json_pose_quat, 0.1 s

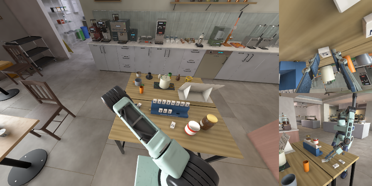R 586 244 30, 68 -38 -62, 48 88 0, 39. Base. Camera 1 146 821, 70 9 -71, 13 -99 0
{"arm": {"position": [0.586, 0.244, 0.030], "rotation": [0.420, 0.224, 0.873, -0.109], "gripper": 0.039}, "base": [0.000, 0.000, 0.000]}

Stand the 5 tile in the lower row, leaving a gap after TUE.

{"arm": {"position": [0.586, 0.244, 0.024], "rotation": [0.420, 0.220, 0.874, -0.107], "gripper": 0.038}}
